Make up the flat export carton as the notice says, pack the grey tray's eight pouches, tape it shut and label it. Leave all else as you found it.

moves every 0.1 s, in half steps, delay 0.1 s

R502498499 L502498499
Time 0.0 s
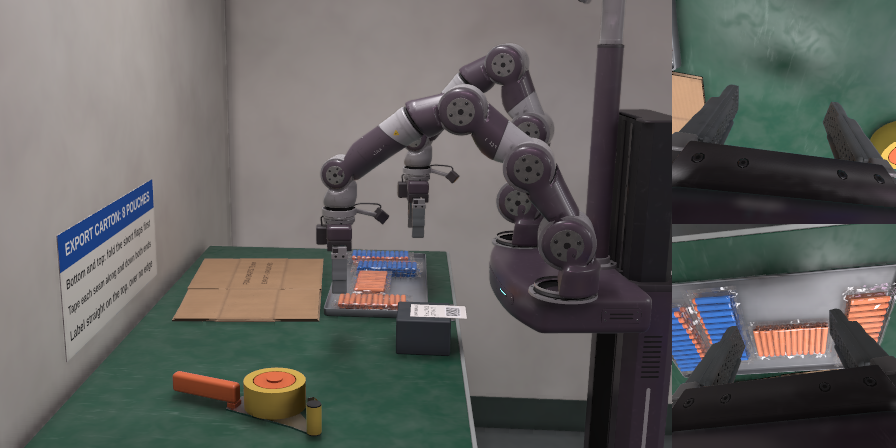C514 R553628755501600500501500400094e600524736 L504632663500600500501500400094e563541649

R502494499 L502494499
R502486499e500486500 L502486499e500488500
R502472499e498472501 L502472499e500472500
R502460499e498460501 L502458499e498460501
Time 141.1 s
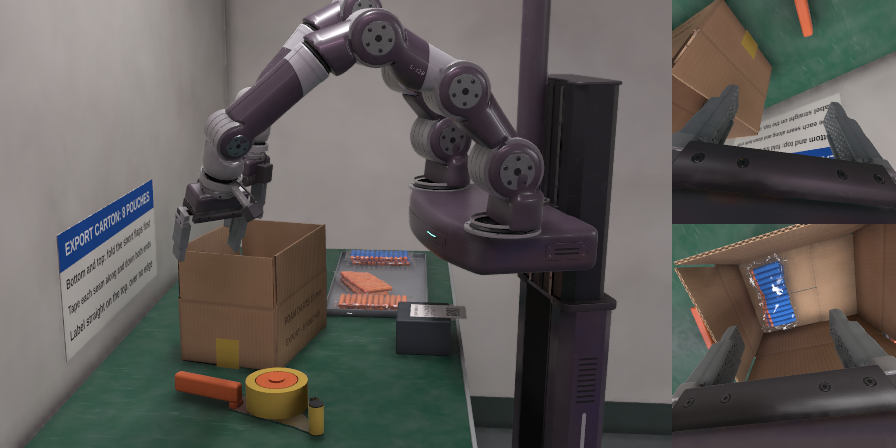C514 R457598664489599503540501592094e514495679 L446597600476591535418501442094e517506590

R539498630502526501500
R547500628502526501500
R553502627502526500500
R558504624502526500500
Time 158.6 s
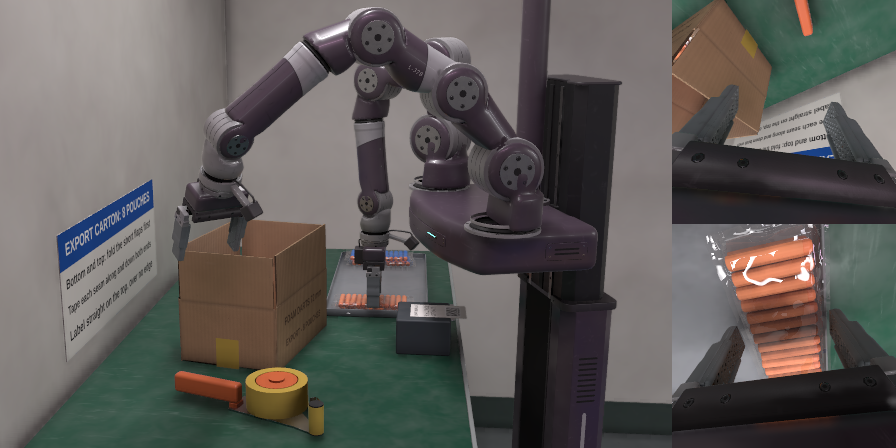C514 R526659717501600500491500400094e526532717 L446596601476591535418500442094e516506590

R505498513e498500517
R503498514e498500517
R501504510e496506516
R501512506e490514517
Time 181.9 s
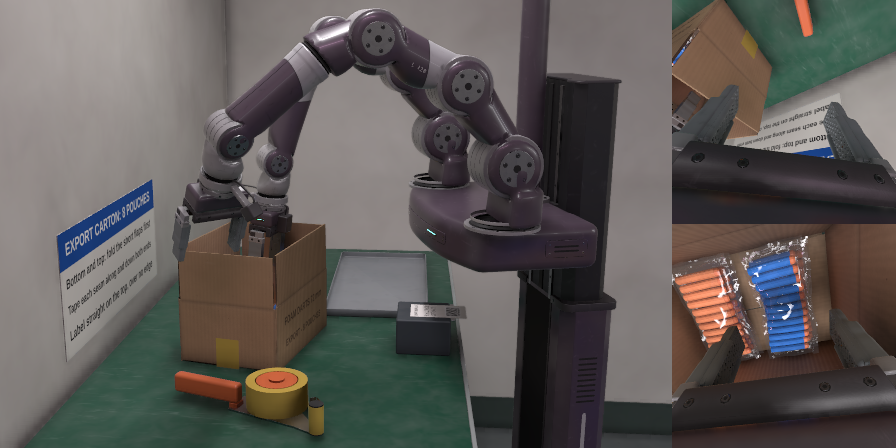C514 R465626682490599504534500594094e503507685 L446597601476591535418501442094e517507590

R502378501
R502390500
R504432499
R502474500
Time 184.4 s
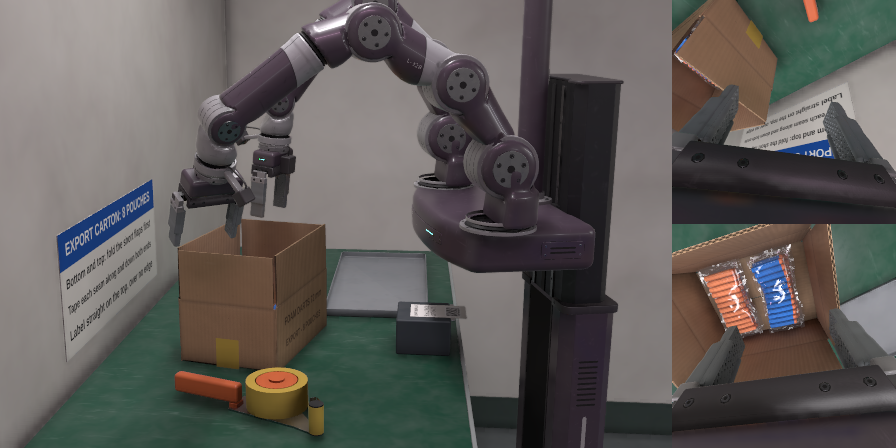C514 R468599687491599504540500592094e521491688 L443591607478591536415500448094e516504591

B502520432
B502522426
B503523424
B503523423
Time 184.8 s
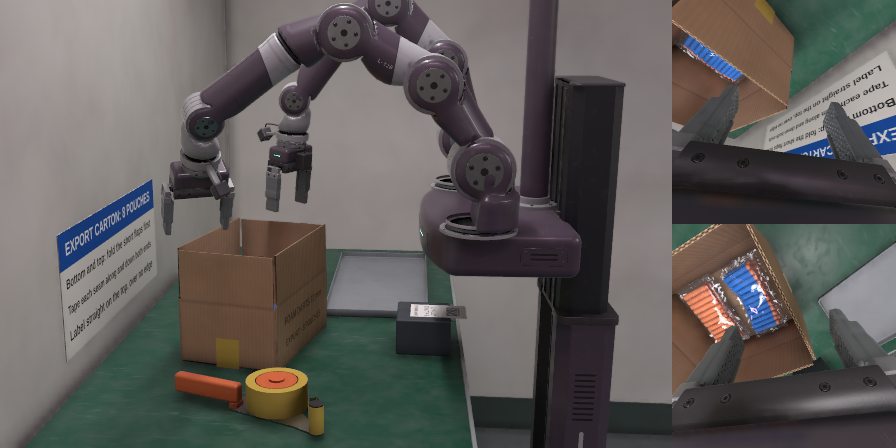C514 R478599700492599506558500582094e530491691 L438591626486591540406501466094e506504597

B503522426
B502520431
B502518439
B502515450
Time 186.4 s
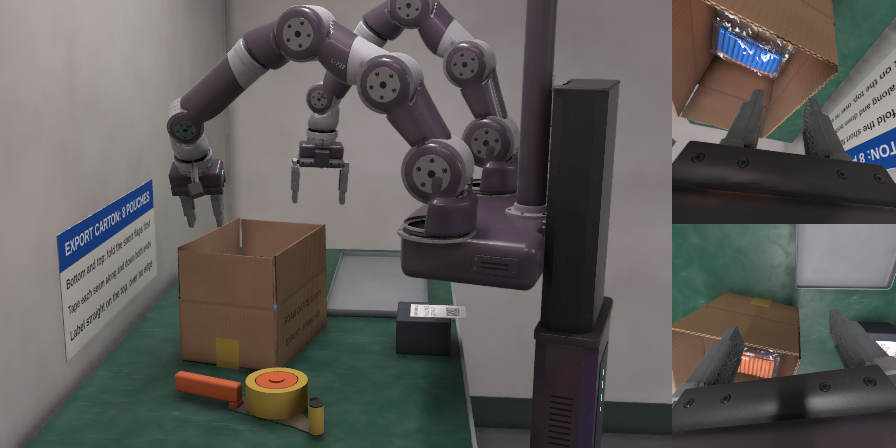C514 R493599710495600507600505501094e543492689 L440596647507589544400505506044e491505605

R481498471492588503500 L518518451507514496500
R479498472492590503500 L517518453508514494483
R479500472493590504500 L515520454510514495500
R479500472493588504500 L517522456510512498489
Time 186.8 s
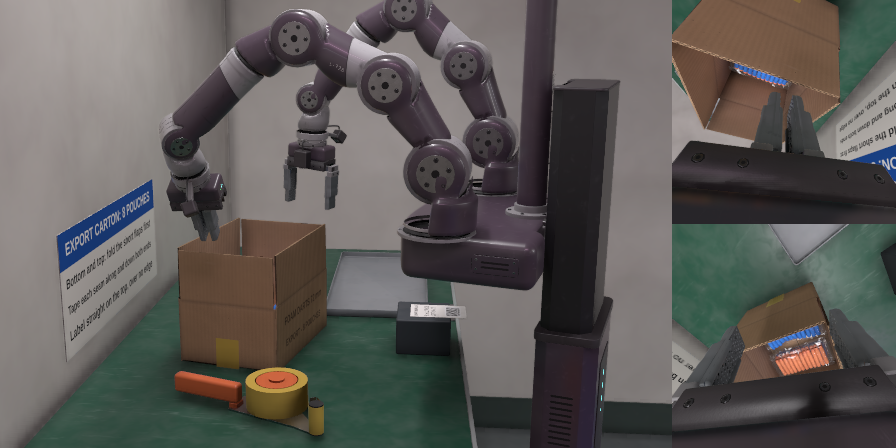C514 R488599704496600505580506440094e540494687 L443600637514587548402507517011e488507599

R481500471493588502500 L518522454511512500500
R482500472493588502500 L520524453513512498500
R482500472493588502500 L521530451515512498500
R479500472493588502500 L521534451517512499500
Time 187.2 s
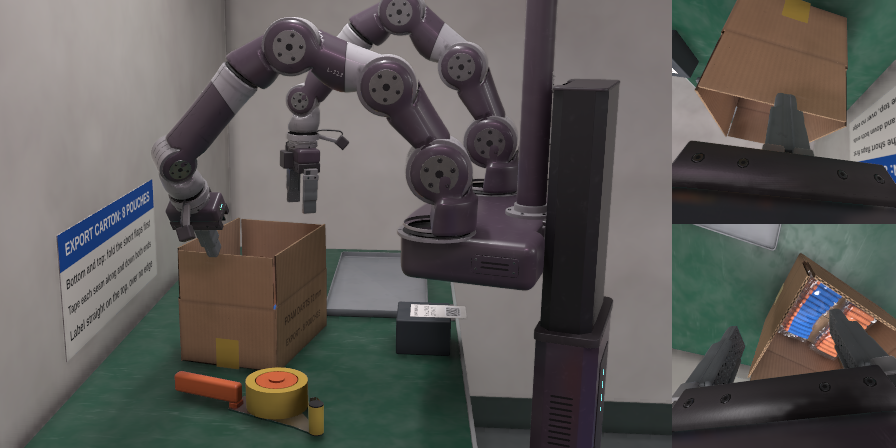C514 R484599698497600503529503404094e536496685 L446605627520582554404506526000e485510593

R479500472494588500500 L521536451519512504500
R482500475496584499500 L520536455519510504500
R490498485497554500500 L515522473511506502500
R497498494 L507506490
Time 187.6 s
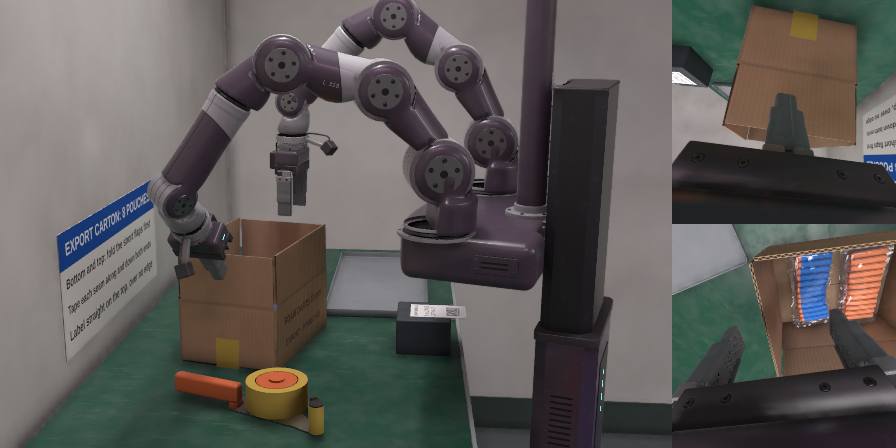C514 R479600693499600501469501405094e533498683 L450613618523574563406500534000e481516585

hold
L503498503
hold
hold
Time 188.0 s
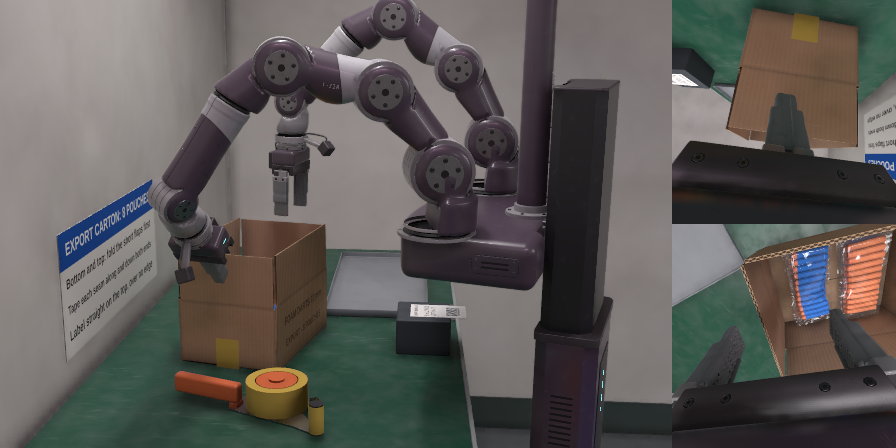C514 R479600693499600501466500406094e533498683 L450613617523574563406500534000e481517583

L501498501
R504498501
hold
hold
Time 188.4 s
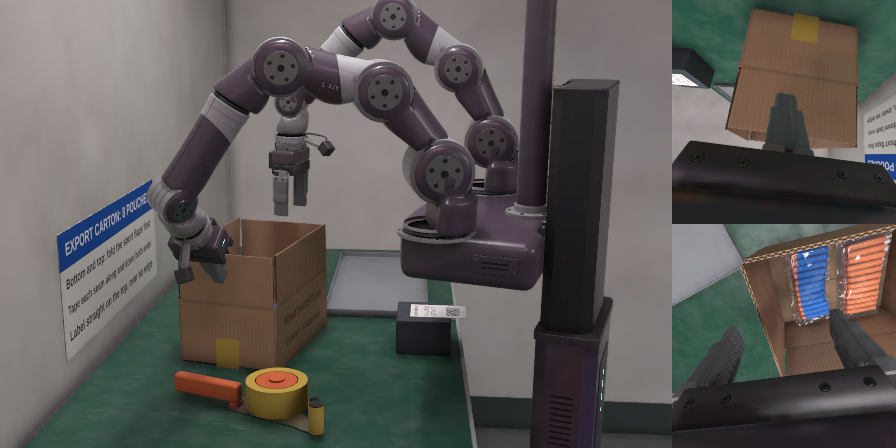C514 R479599693499600501466500406094e533498683 L450613617523574563406500534000e481517583

L501498501
hold
R504522504500500500479 L509504517
R507562510 L520510546
R506578503500502500476 L526512563
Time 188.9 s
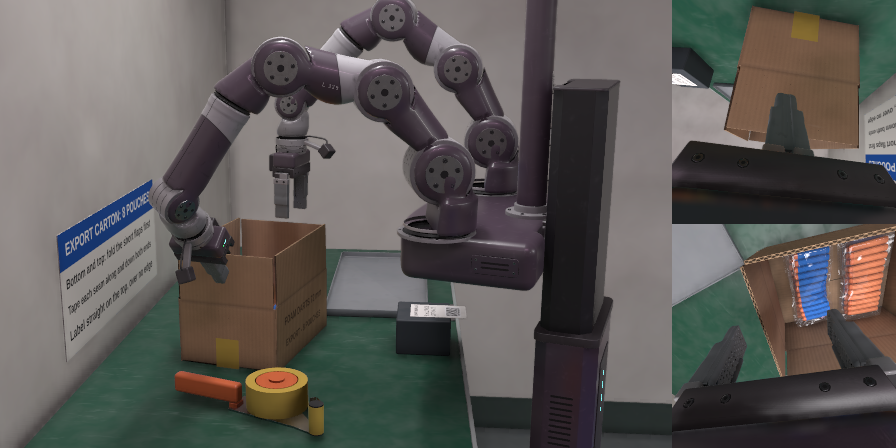C514 R479603693499600501466500406075e532498683 L451614619523574563406500534000e481517584

R498562487 L523508563
R490536466 L520504552
R487518452 L520504543
R484514447 L518506539
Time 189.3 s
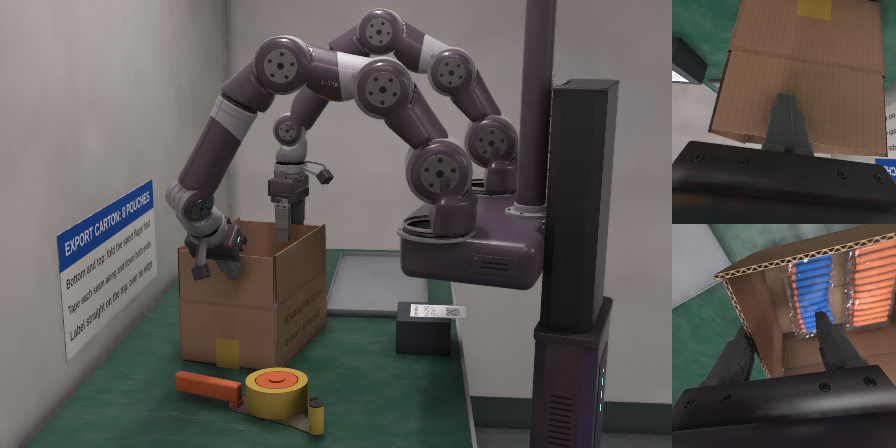C514 R478614689499600501465501406066e526505683 L455616632523575563406500534000e482517591

R484518447 L517512540
R484524450 L517520540
R483528454497500503500 L517526540
R484534458 L515530533
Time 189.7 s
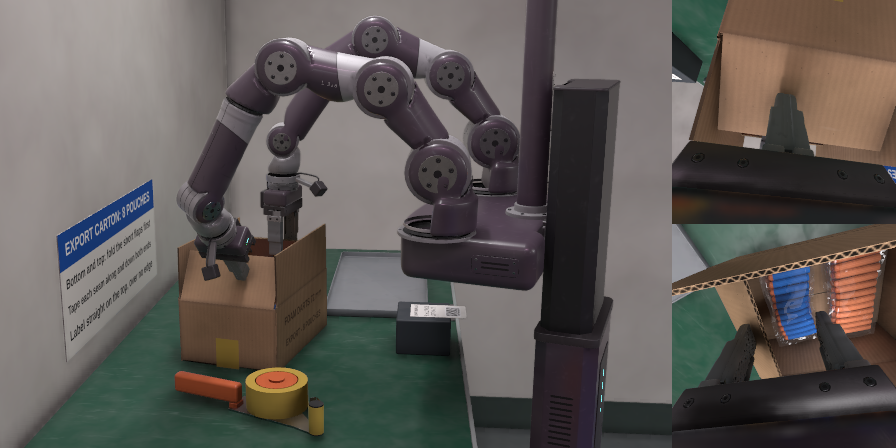C514 R475619679499600502466501406067e522509677 L458619640522574563406500534000e482518597

R486540459 L515536528
R489544465 L513540521
R489548471 L509546514
R494552478 L509550508
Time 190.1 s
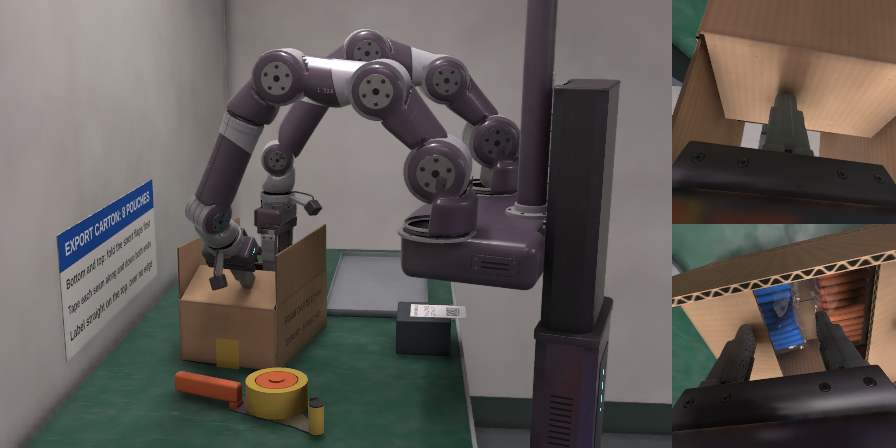C514 R473626673499600501466501406067e517515673 L459625645522574563406499534000e481522601

R495554482 L506552503
R497542486499500501503 L506540500
R497522486
R497506486499500501513 L503506500
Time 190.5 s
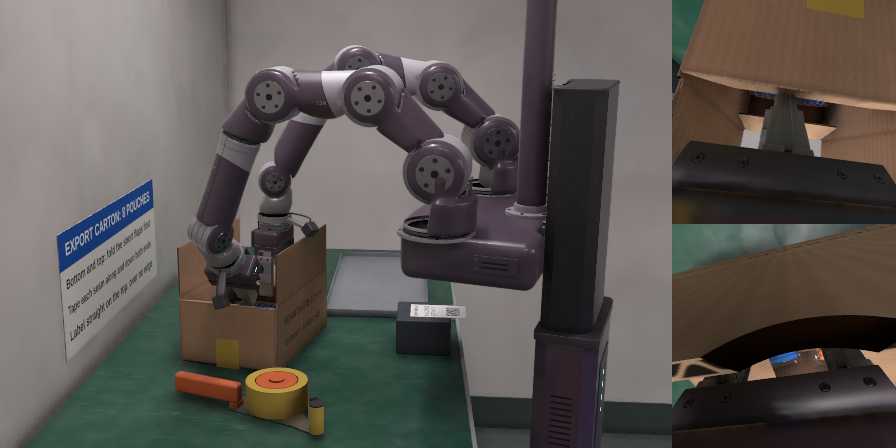C514 R471637669499600501466501406070e513523671 L460634647523574563406500534000e478530603

R498500485
R498498487499500501511
hold
R500500497 L492482500
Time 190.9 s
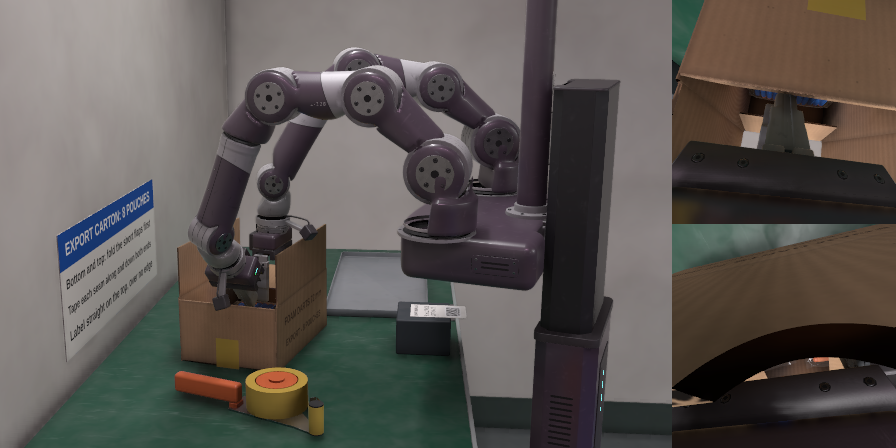C514 R470637666498600501466501406094e513524669 L460634647523574563406500534000e478530603

L476450505
L464424510
L458412513
L457410511
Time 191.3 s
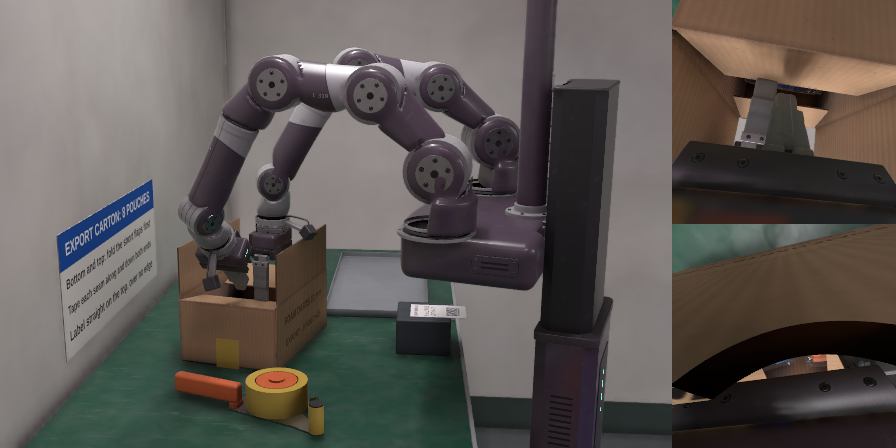C514 R470637666498600501466501406094e513524669 L455624648523574563406500534000e479525603

L458412513
L458414513
L459414514
L469432510
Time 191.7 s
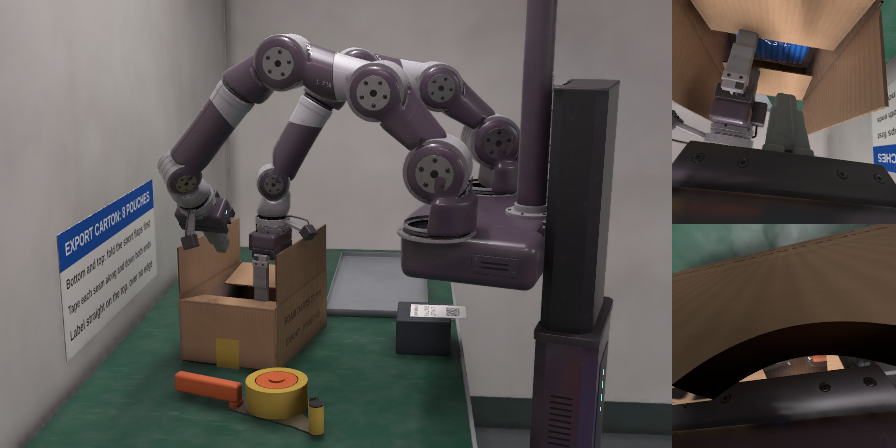C514 R470637666498600501466500406094e513524669 L446605651523575563406500534000e482516602

L485466505
hold
hold
hold
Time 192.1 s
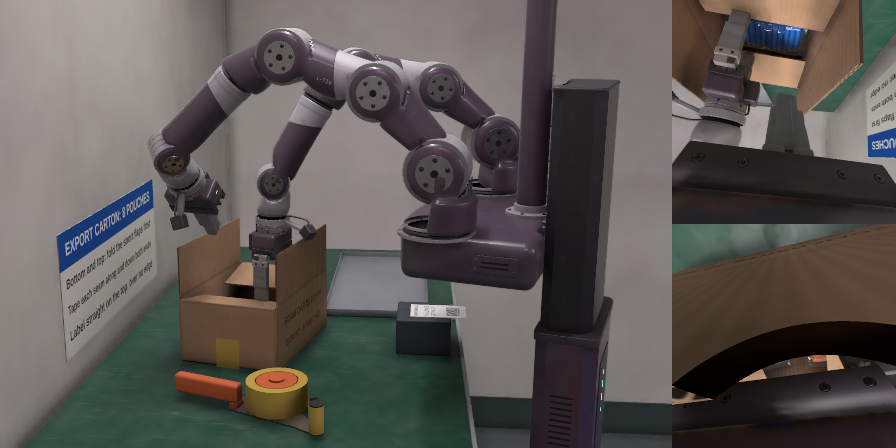C514 R470637666498600501466500406094e513524669 L442599652523574563406500534000e482514602

L503498500
hold
hold
L503498500
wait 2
L463498523
L424500546500498500500
L407512556
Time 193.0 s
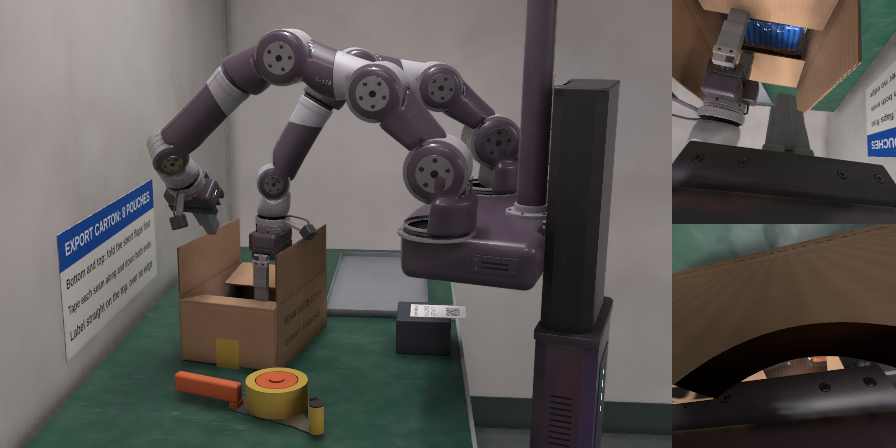C514 R470637666498600501466500406094e513524669 L440599653523574563406500534000e481516603

L420522551
L471536525
L521544501
L549538486
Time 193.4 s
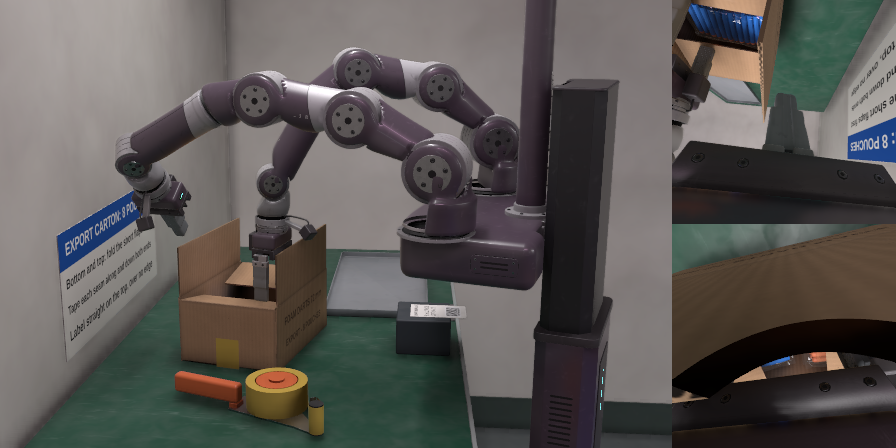C514 R470637666499600501466500406094e513524669 L425603662523574563406501534000e472532608

L553528481
L550528481
L549534483
L548542484
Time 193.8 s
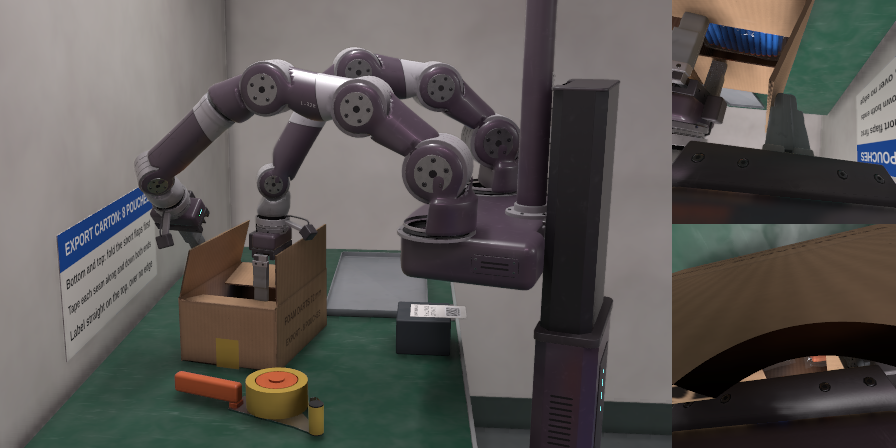C514 R470637666498600501466500406094e513524669 L434610659522574564406499533000e476527607

R500492500 L542546487
R500454503 L531550490
R499414507 L521550495
R503392517 L511548497
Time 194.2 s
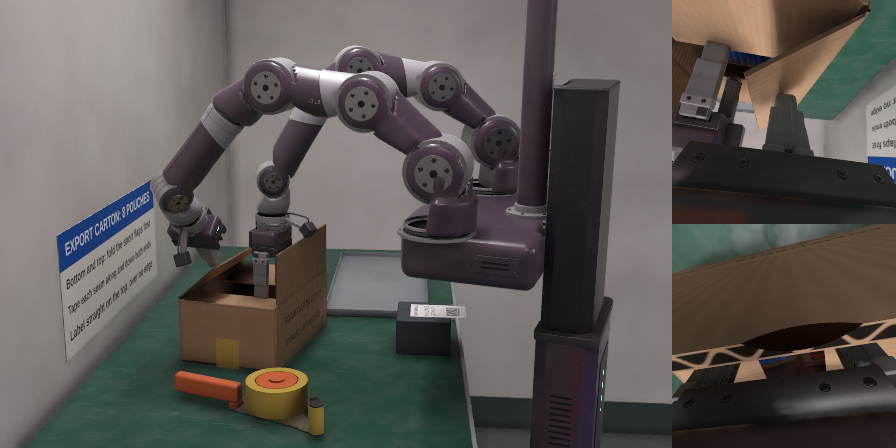C514 R470634666498600501466500406094e514521669 L442618656522574564406500533000e477527606

R511388527 L504544501
R519390532 L497542503
R529398527500500503500 L496538504
R556426511505500513500 L496526504
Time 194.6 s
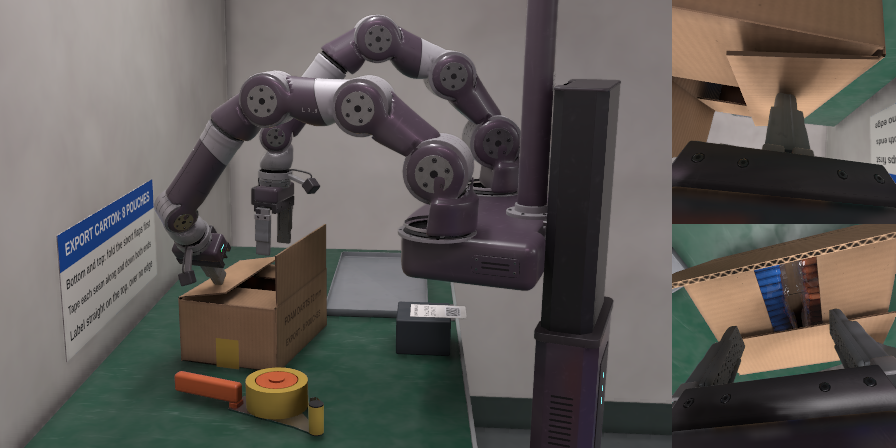C514 R472612670497600501466500406094e524507672 L444627656523574563406501534000e475533607

R582454494509500522500
R597476484511500527500
R597494481512500528500
R576526483509498522500
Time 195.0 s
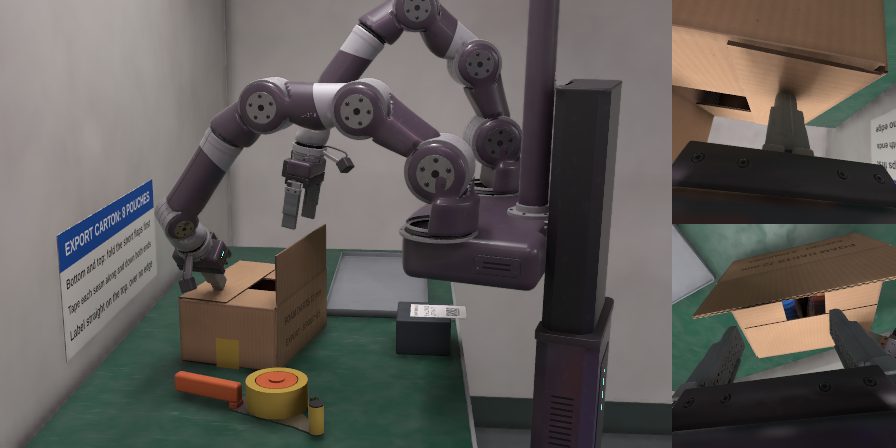C514 R487601670483598506466500406094e542493671 L444629656523574563406501534000e474535607

R546552489505498515500
R501550501
R465530514
R446518520
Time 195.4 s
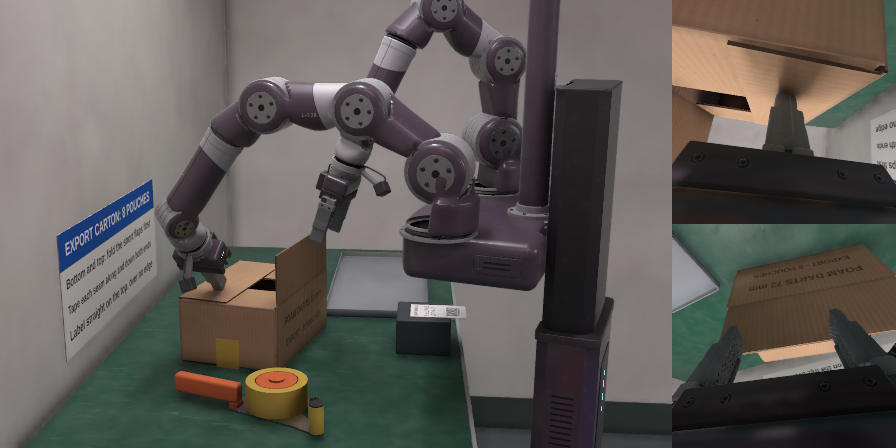C514 R497608668470595510467500406094e550495669 L444629656523574563406501534000e474535607

R441514522500500500500
R444516522
R446522520
R450532519
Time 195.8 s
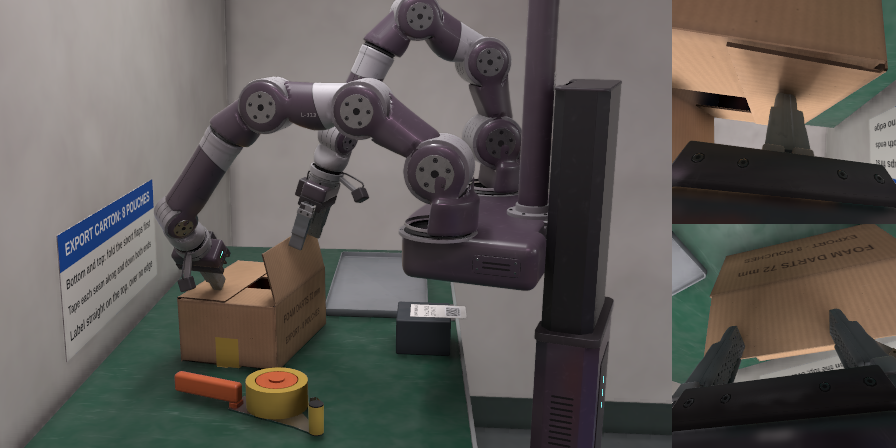C514 R486612672471595510467500406094e539498670 L443629656522574564406500533000e474535607

R454540517
R462546514
R471554511
R481560509
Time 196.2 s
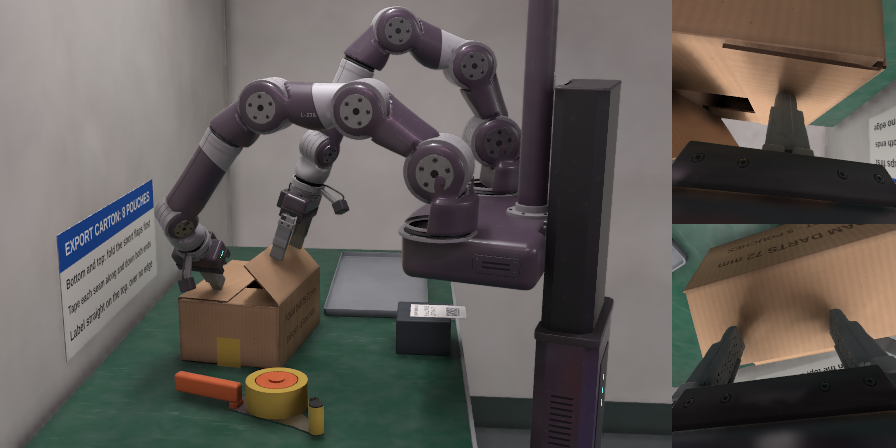C514 R476619675470595509467499406094e530506671 L443629656522574564406500533000e474535607

R489560506
R499540504
R507514501 L500502497497500500510
R515474498 L492466500497500500506
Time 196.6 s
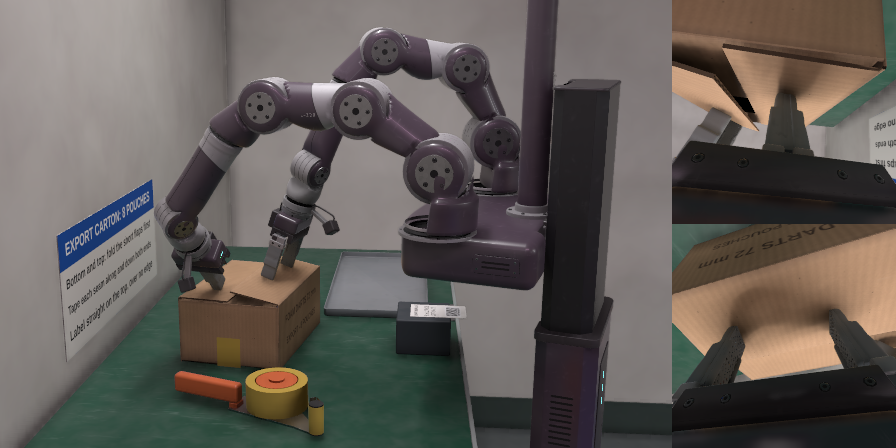C514 R472629676470595510467499406093e525515672 L443629656522574564406500533000e474535607

R521440498e518440498 L483424503499500501523e506482500
R523418508 L500404494
R519416521 L525410482499500501540
R516424542 L540428475499500501531
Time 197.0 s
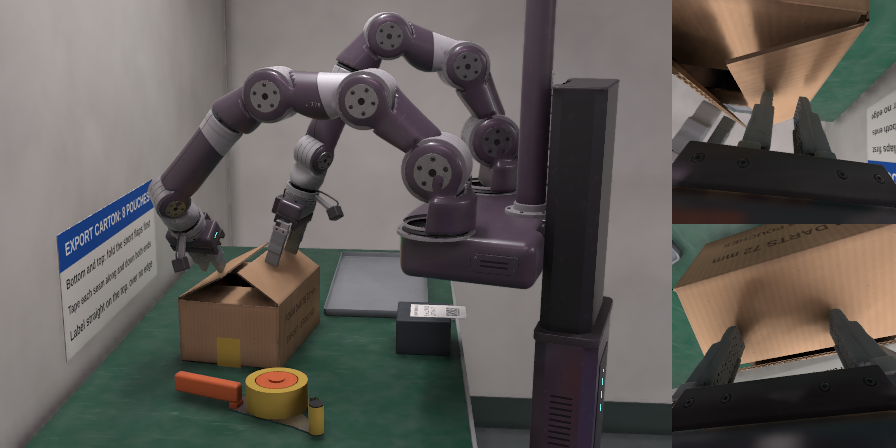C514 R475619676470595510467499406094e529505672 L442617656523574563406500533032e478527606

R510432559 L543442474500500500540
R505438568 L544450473500500500531
R504444564 L543456474
R504464539 L529472483
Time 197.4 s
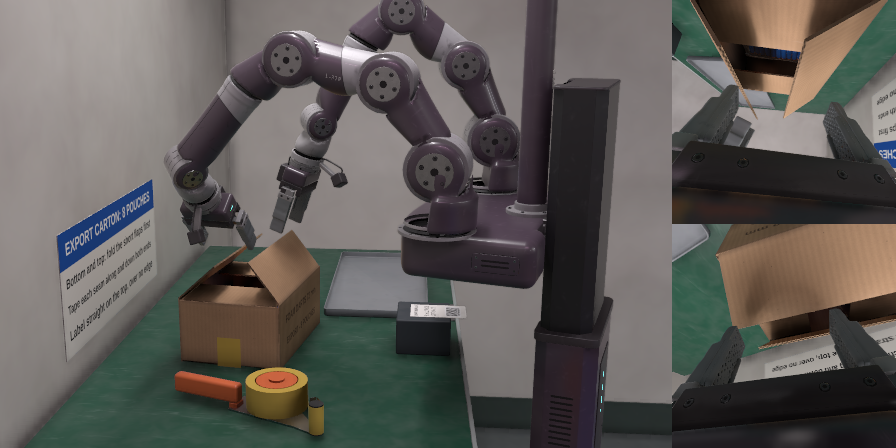C514 R477605687470595510467499406094e536494678 L450604651521574563405499533094e486514602

R505486515e506498505 Le496484499
Re504504498 L501496499
hold
L503498500
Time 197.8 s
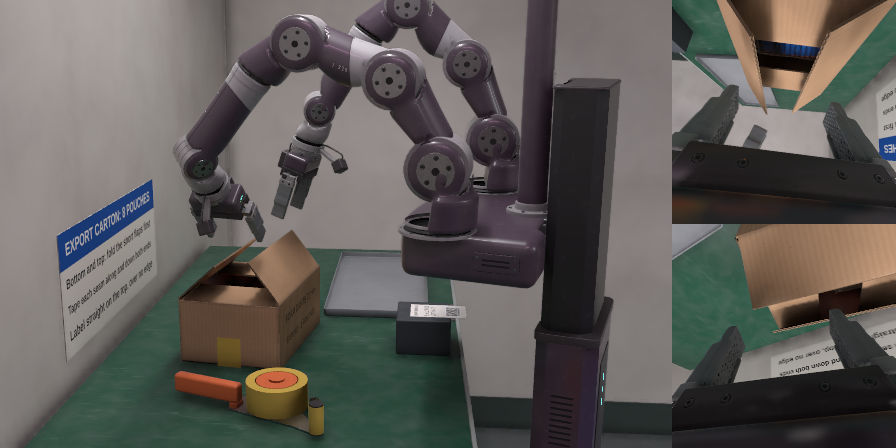C514 R477600692471595510467499406094e538493680 L454601648522574563406500533094e488509601

R504490498
R503458500
R503430500
R503444500
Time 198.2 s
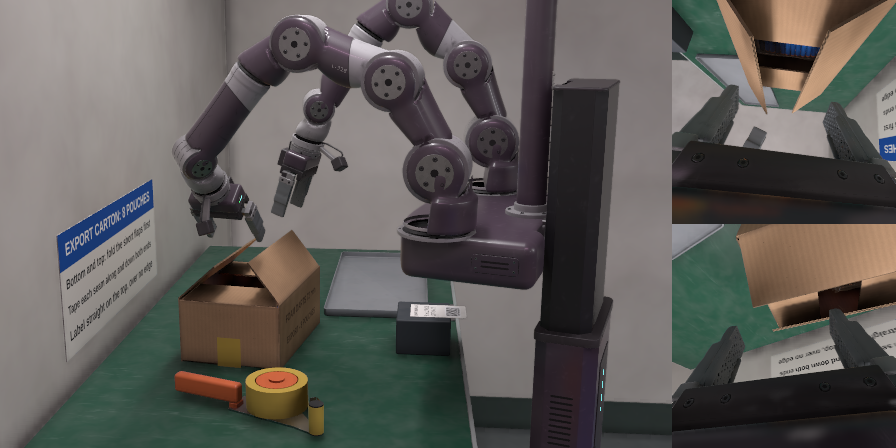C514 R477597692471595510467500406094e541491680 L454601648522574563406500533094e489509600

hold
hold
hold
R503498500
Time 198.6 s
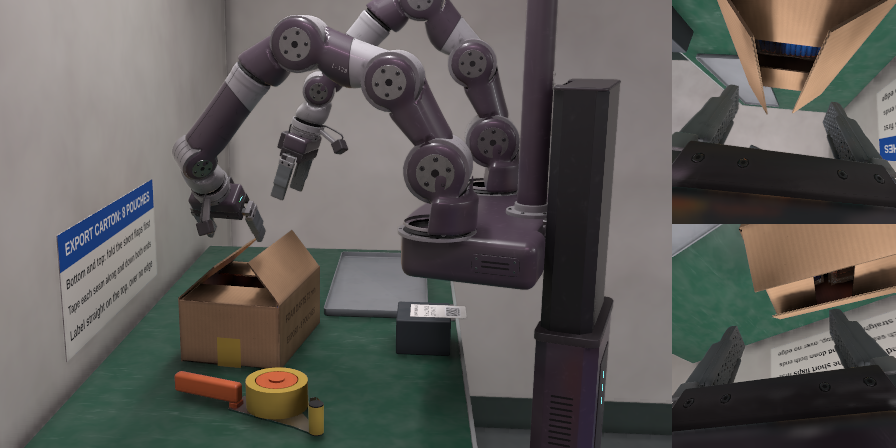C514 R477590692471595510467500406094e545489679 L454601648522574563406500533094e488509601

hold
B500502508
B499504522
B499507539
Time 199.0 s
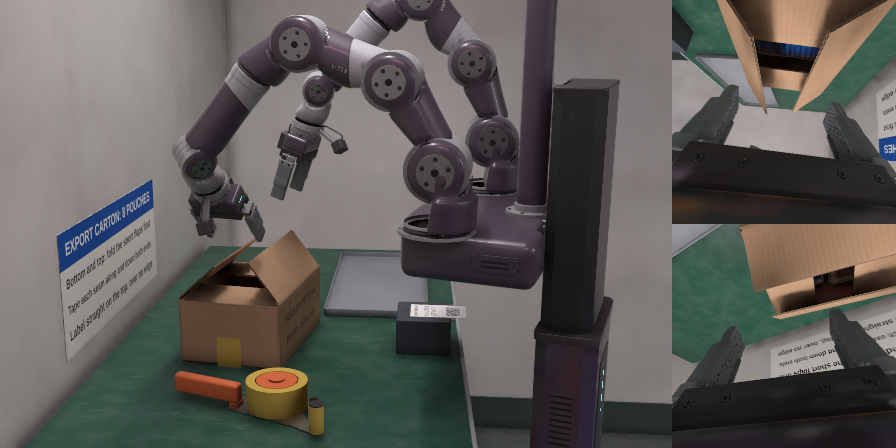C514 R477590691471595510467500405094e544489679 L454601648521574563405500532094e489509600

B499509553
B498511564
B497512571
B497512573
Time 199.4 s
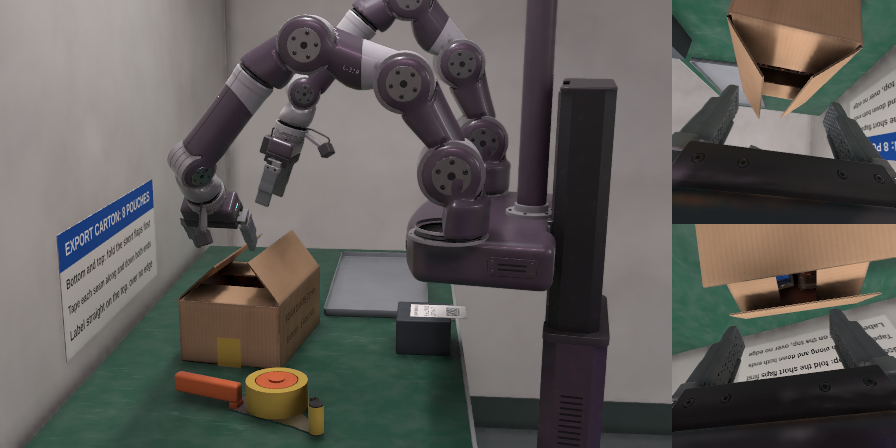C514 R467590673470595505481500402094e536489670 L451601627512574566402500519094e492509584

B498512572
B498511567
B498510557
B499508544
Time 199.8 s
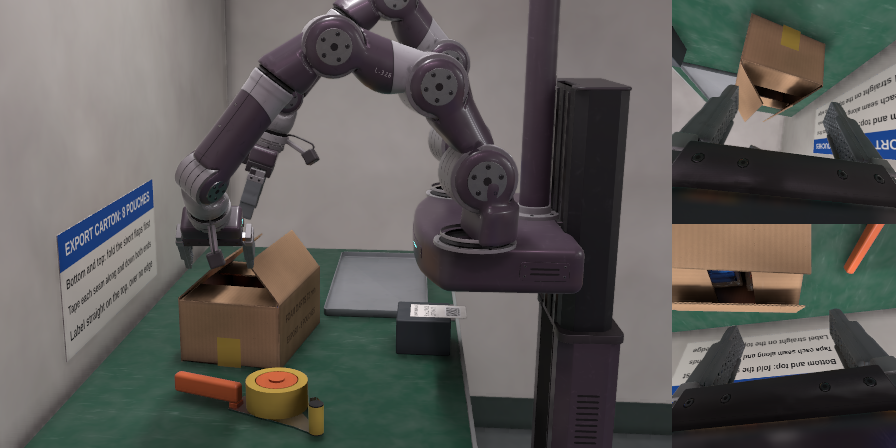C514 R459590644469595499502500400094e527489656 L452601595498574567400500498094e502509563

B500505529
hold
hold
hold
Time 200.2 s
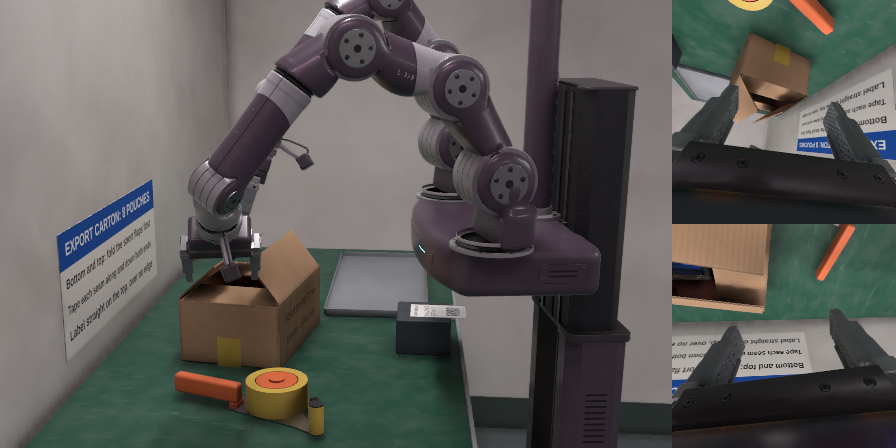C514 R457590631469595497511500401094e524489649 L455601581492574567401500489094e507509554

hold
hold
hold
R502504499 L502504499
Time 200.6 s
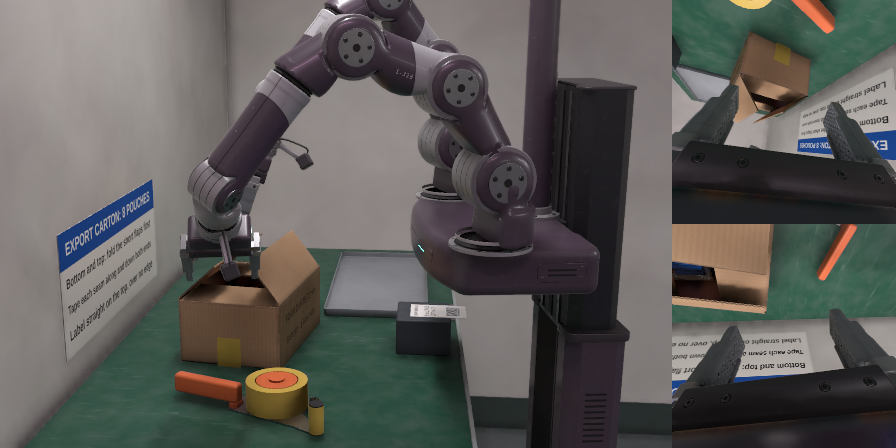C514 R457590632469595496511500401094e524489649 L455601582493574566401500489094e507509554

R503516501e498518501 L501516502e498520501
R501532502e500536500 L501532502e500536500
R503540501e501544502 L503538501e503544501
R503534501e500538500 L503532501e500536500
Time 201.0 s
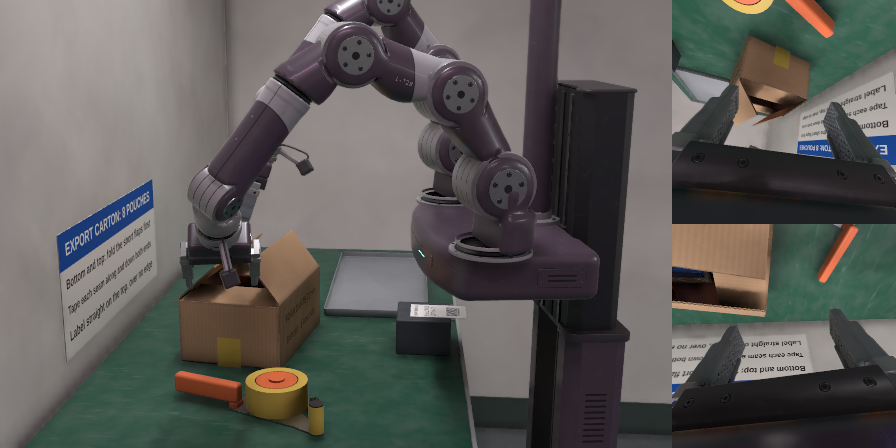C514 R457594632469595496511500401094e524492649 L455605582493574566401500489094e507513554

R503520501e500524500 L503520501e500522500
hold
hold
hold
